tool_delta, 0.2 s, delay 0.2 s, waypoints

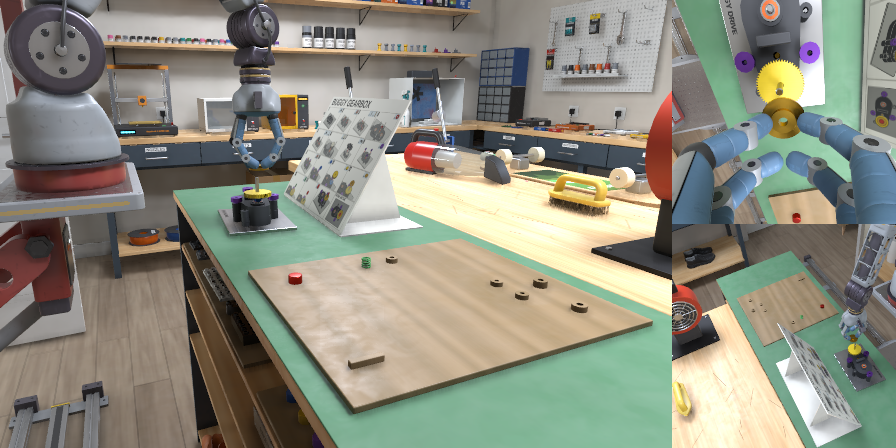R -154 143 972, 1 100 -5, 97 0 23, 20, tips 18 -17 147, 18 19 147, -18 9 144, -18 -9 144. Base. Camera 289, 0 27 96, 100 0 0

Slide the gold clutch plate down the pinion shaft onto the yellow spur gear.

R518496511500500499485t500507498i500490497m500500500r500500500 B500501500
